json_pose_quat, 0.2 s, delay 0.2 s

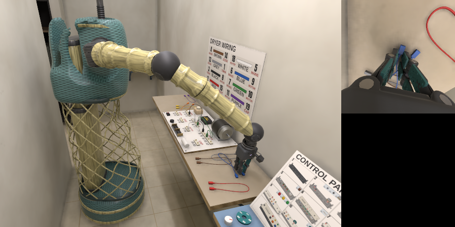R 830 -592 875, -4 12 -99, -93 -38 -1, 12. Base. Camera 442 -1426 1589, 3 89 -45, 100 -2 3
{"arm": {"position": [0.830, -0.592, 0.875], "rotation": [0.039, -0.828, 0.557, 0.052], "gripper": 0.012}, "base": [0.000, 0.000, 0.000]}

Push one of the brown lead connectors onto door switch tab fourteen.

{"arm": {"position": [0.815, -0.562, 0.939], "rotation": [0.005, -0.829, 0.559, 0.003], "gripper": 0.010}}
